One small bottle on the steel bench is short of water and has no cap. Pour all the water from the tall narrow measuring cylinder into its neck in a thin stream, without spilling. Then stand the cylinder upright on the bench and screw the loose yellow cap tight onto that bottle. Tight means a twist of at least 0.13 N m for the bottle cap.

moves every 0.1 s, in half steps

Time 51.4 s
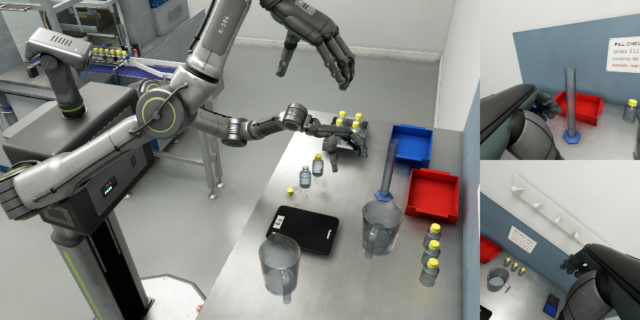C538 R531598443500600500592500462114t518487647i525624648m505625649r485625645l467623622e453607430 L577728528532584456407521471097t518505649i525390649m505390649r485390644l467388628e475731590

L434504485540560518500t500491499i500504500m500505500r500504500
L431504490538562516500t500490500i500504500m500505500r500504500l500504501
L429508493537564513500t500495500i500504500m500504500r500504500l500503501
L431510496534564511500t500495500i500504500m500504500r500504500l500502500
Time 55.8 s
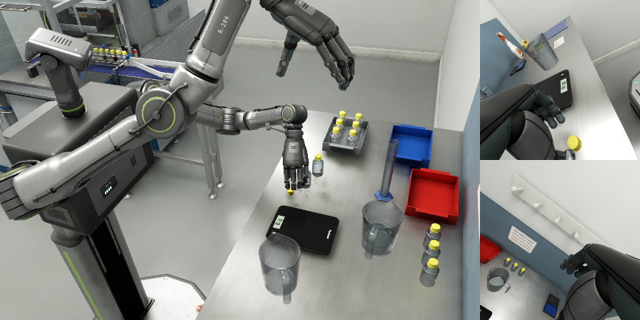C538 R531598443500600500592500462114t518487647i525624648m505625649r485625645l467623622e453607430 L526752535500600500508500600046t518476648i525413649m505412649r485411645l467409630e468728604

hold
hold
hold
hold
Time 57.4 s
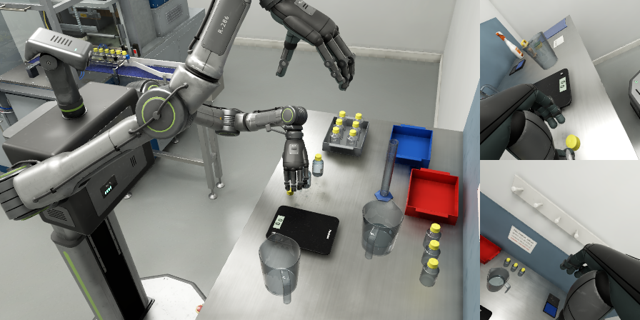C538 R531598443500600500592500462114t518487647i525624648m505625649r485625645l467623622e453607430 L526755535499600500508500600044t518474648i525413649m505412649r485413645l467410630e468729604

L496548501t500497499i500501500m500501500r500502500
L498544499t500499500r500501500l500501500
L498532499t500499500i500502500m500502500r500501500l500501500
L498520499t500498500i500501500m500501500
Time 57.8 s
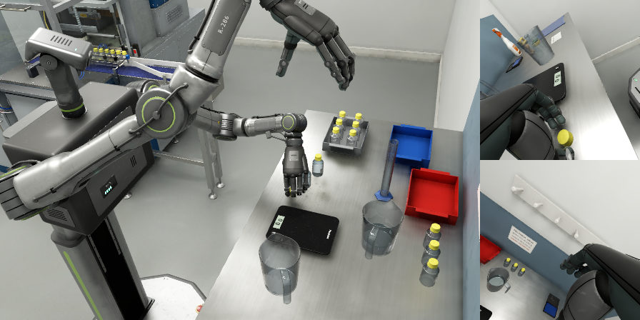C538 R531598443500600500592500462114t518487647i525624648m505625649r485625645l467623622e453607430 L526763535499600500508500600040t518473648i525415649m505414649r485415644l467413630e465733602

Lt500500501
Lt500501500
Lt500496499i500502500m500501500
Lt500498500i500501500r500501500l500501500
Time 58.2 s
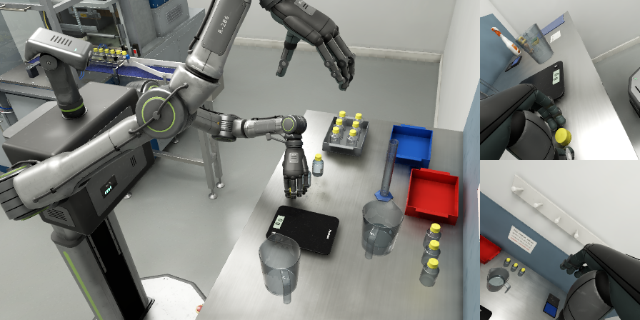C538 R531598443500600500592500462114t518487647i525624648m505625649r485625645l467623622e453607430 L526764535500600500508500600038t518471648i525416649m505415649r485416644l467413630e464734601

Lt500497500i500503500m500504500r500504500l500505500
Lt500497500i500504500r500505500
Lm500504500r500505500l500505500
Lt500497500i500504500m500504500r500505500l500505500
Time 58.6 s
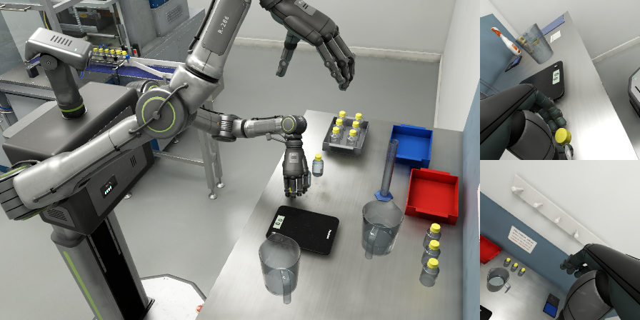C538 R531598443500600500592500462114t518487647i525624648m505625649r485625645l467623622e453607430 L526764535500600500508500600030t518468648i525420649m505419649r485421644l467418630e464734601

Lt500497500i500504500m500504500r500505500l500506500
Li500504500m500504500r500505500l501506500
Lt500497500i500504500m500504500r500505500l501506500
Lt500497500i500504500m500504500r500505500l500506500
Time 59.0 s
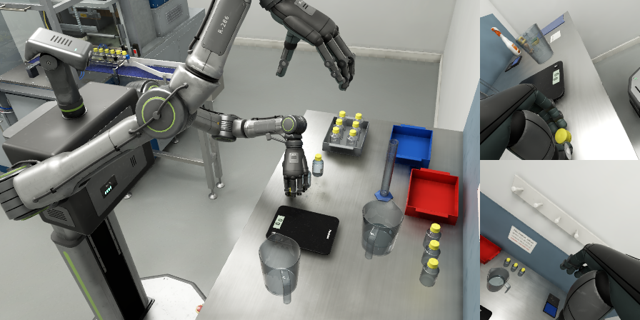C538 R531598443500600500592500462114t518487647i525624648m505625649r485625645l467623622e453607430 L526764535500600500508500600022t518465648i525425649m505425649r485427645l467426630e464734601

Lt499500500i500499500m500504500r500505500l500505500
Lt500502500i500499500m500504500r500505500l500506500
Lt500498500i500502500m500499500r500501500l500499500
Lt501493499i500504500m500499500r500499500
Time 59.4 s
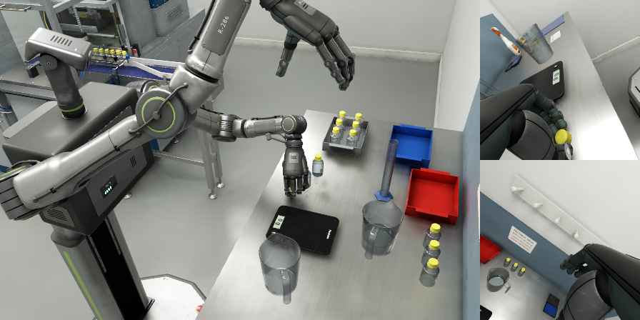C538 R531598443500600500592500462114t518487647i525624648m505625649r485625645l467623622e453607430 L526764535500600500508500600022t518466648i525425649m505427649r485433645l467432630e464734601

Lt500492498i500504499
Lt500495499m500501500
Lt500495499m500502499
Lt501494499i500505499
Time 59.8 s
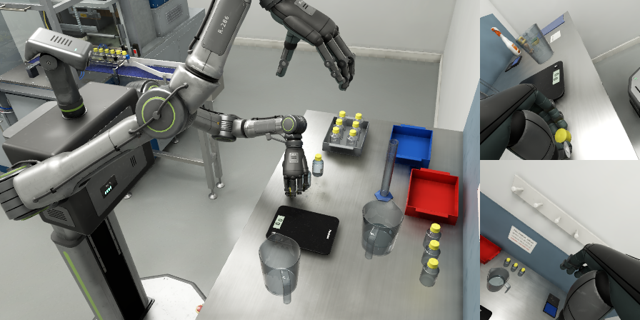C538 R531598443500600500592500462114t518487647i525624648m505625649r485625645l467623622e453607430 L526764535500600500508500600019t518463648i525426649m505426649r485431645l467429630e464734601

hold
Lt501492498m500503499r500501500l500501500
Li499506498
hold
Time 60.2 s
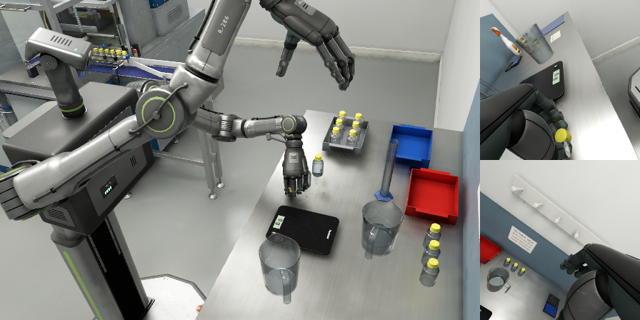C538 R531598443500600500592500462114t518487647i525624648m505625649r485625645l467623622e453607430 L526764535500600500508500600019t518463648i525426649m505427649r485432645l467430630e464734601

Lt501492498
Lt501491498
L498500499
hold
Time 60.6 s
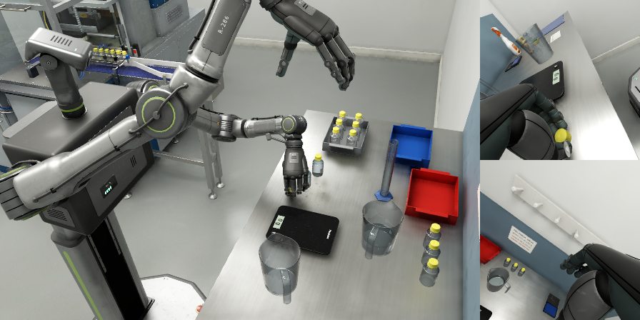C538 R531598443500600500592500462114t518487647i525624648m505625649r485625645l467623622e453607430 L526764535500600500508500600018t518463648i525427649m505427649r485432645l467430630e464734601

hold
Lt501490497m500503499
Lt501489497i500507498
hold
